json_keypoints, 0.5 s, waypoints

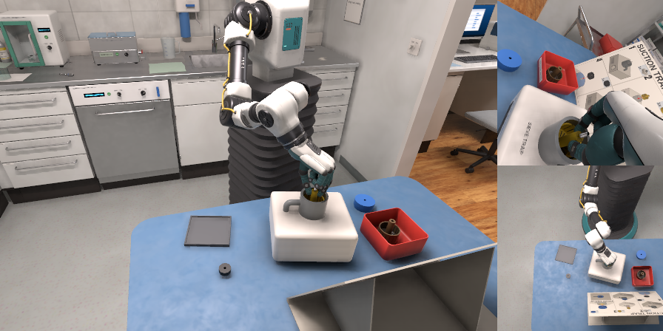R 574 -331 165, 9 -6 -99, 79 61 4, 2, tips 16 36 124, 16 61 125, 7 46 63, -10 42 56, -22 42 51. Base. Camera 969 -798 623, -69 47 -55, 55 83 2
{"arm": {"points": [563.3, -323.4, 284.3, 565.5, -337.5, 164.6, 583.1, -323.7, 165.4], "thumb": [15.7, 35.7, 124.1], "index": [16.3, 60.7, 125.1], "middle": [6.7, 45.5, 62.7], "ring": [-10.4, 42.3, 56.3], "little": [-21.8, 41.6, 51.2]}, "base": [0.0, 0.0, 0.000]}

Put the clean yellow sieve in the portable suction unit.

{"arm": {"points": [563.4, -323.6, 284.4, 556.7, -344.4, 164.3, 592.0, -317.0, 165.9], "thumb": [15.5, 15.5, 124.4], "index": [16.1, 79.1, 125.4], "middle": [6.7, 44.5, 67.2], "ring": [-10.4, 41.3, 59.3], "little": [-21.8, 40.6, 53.7]}, "base": [0.1, 0.1, 0.000]}
